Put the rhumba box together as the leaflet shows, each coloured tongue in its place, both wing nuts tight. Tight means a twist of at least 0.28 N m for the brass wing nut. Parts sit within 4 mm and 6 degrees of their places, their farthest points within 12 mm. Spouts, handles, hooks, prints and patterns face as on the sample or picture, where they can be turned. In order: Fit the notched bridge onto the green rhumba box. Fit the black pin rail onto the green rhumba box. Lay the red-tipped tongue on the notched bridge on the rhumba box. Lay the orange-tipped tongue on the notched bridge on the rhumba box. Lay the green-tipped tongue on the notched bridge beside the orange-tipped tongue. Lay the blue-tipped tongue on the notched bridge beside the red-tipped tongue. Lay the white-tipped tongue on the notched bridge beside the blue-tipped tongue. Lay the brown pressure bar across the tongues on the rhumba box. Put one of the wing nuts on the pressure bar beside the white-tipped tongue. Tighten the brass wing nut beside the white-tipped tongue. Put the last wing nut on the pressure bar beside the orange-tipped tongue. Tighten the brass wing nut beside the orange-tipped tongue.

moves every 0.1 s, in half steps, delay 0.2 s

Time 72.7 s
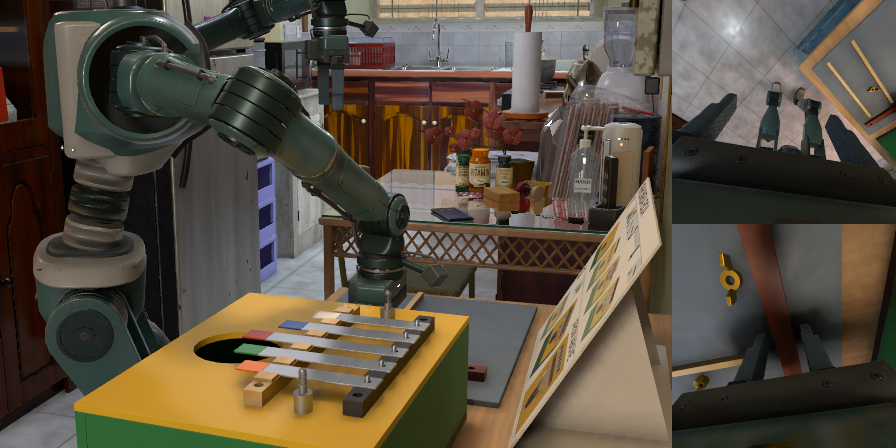C513 R513624555499600501470500405040e477528504 L494542674501600499523499403110e452500735

R500498500500500500475
hold
hold
hold
hold
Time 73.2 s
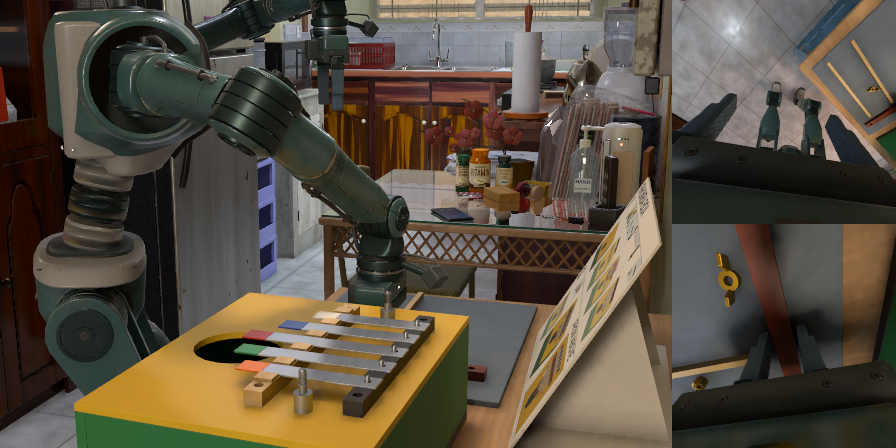C513 R513623555500600501470500405027e477528504 L494542674501600499523499403110e452500735

hold
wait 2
R500480500
R500456500
R500426496
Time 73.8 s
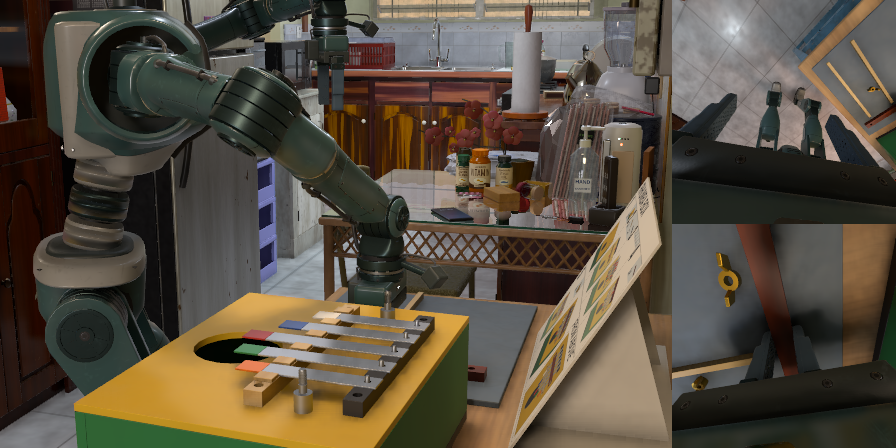C513 R513622555500600501470501405023e476527503 L494542674501600499523499403110e452500735

R499402488500498500500
R498390472500490500500
R494386456500480500500
R491396441500462500500
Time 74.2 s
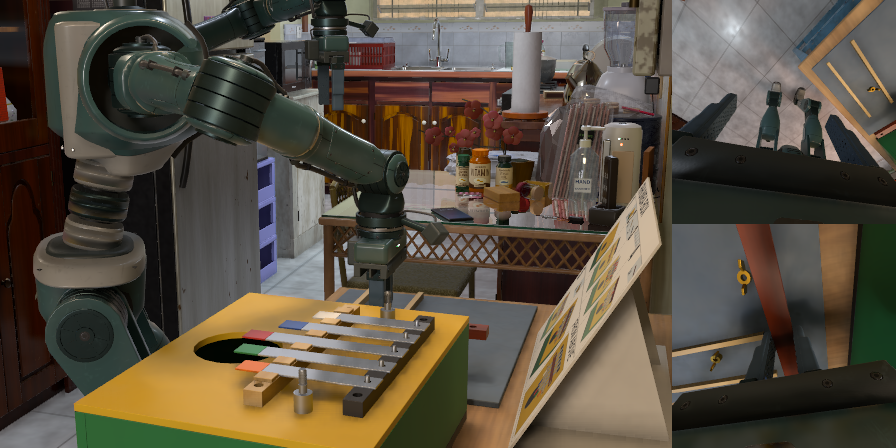C513 R513605553500600501472501404023e470524499 L494542674501600499523499403110e452500735

R490410425498442502500
R489428413498432502500
R488440403500430500500
R486454395500430500500e431526489
